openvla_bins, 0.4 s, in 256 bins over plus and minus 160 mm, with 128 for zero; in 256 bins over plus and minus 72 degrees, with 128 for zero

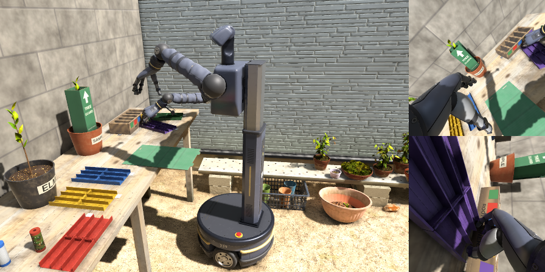R -400 -101 1995, -51 55 66, -60 33 -73, 33, tips 15 14 125, 15 81 126, 6 43 74, -10 40 66, -22 39 60. L -269 -212 1403, 3 92 39, 93 12 -36, 96, tips 15 12 123, 21 -106 124, 4 -106 125, -13 -107 122, -28 -104 102. Base. Camera 688, -4 -92 -39

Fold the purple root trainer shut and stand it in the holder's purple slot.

128 132 130 128 128 128 19 128 136 128 128 120 128 128 128 128 128 128 128 128 128 128 128 128 128 128 128 128 255 128 128 128 128 128 128 128 128 128 128 128 128 128 128 128 128 128 128
